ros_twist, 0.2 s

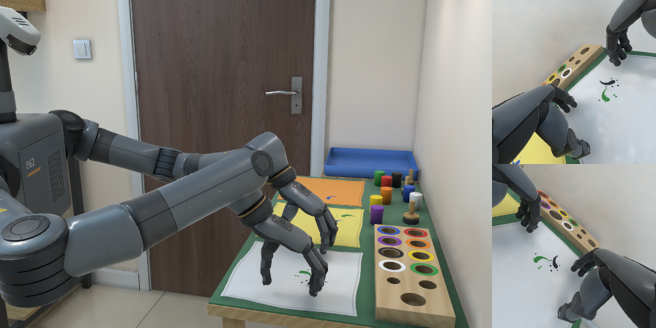R 632 -180 795, 0 0 -100, 98 -18 0, 69, tips 17 4 124, 27 89 125, 6 90 124, -16 90 121. L 685 -14 791, -1 0 -100, -91 41 1, 70, tips 17 -4 123, 27 -90 125, 6 -90 125, -16 -90 121. Base. Camera 539 -932 1220, 2 97 -26, 100 -2 -1

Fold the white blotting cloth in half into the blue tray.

right_twist: {linear: {x: 0.000, y: 0.002, z: -0.024}, angular: {x: 0.00, y: 0.00, z: 0.00}}
right_gripper: {position: 0.069}
right_thumb: {thumb_x: 0.000, thumb_y: 0.000, thumb_z: 0.000}
right_index: {index_x: 0.000, index_y: 0.000, index_z: 0.000}
right_middle: {middle_x: 0.000, middle_y: 0.000, middle_z: 0.000}
right_ring: {ring_x: 0.000, ring_y: 0.000, ring_z: 0.000}
left_twist: {linear: {x: 0.001, y: 0.000, z: -0.019}, angular: {x: 0.00, y: 0.00, z: 0.00}}
left_gripper: {position: 0.069}
left_thumb: {thumb_x: 0.000, thumb_y: 0.000, thumb_z: 0.000}
left_index: {index_x: 0.000, index_y: 0.000, index_z: 0.000}
left_middle: {middle_x: 0.000, middle_y: 0.000, middle_z: 0.000}
left_ring: {ring_x: 0.000, ring_y: 0.000, ring_z: 0.000}
cmd_vel: {linear: {x: 0.000, y: 0.000}, angular: {z: 0.00}}
